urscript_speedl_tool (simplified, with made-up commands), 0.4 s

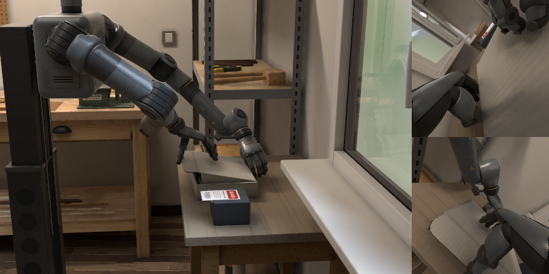R -33 601 1848, 11 99 2, 96 -11 26, 96, tips 17 -20 119, 29 106 123, 6 107 125, -18 107 121. L 174 663 1859, 29 95 -11, -22 18 96, 27, tips 16 -25 123, 25 -68 125, 6 -69 125, -15 -69 121. Base. Camera 699, 0 27 96, 100 0 0

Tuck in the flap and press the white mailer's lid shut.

right: speedl(in_tool([-0.004, 0.023, -0.002, -0.20, 0.00, 0.00]), a=5)
right: rq_move(11)
right: set_thumb([0.000, 0.015, 0.005])
right: set_index([0.000, 0.000, 0.000])
right: set_middle([0.000, 0.000, 0.000])
right: set_ring([0.000, 0.000, 0.000])
left: speedl(in_tool([0.000, 0.000, 0.000, 0.00, 0.00, 0.00]), a=5)
left: rq_move(183)
left: set_thumb([0.001, 0.000, 0.002])
left: set_index([0.000, 0.000, 0.000])
left: set_middle([0.000, 0.000, 0.000])
left: set_ring([0.000, 0.000, 0.000])
set_base([0.000, 0.000, 0.000])
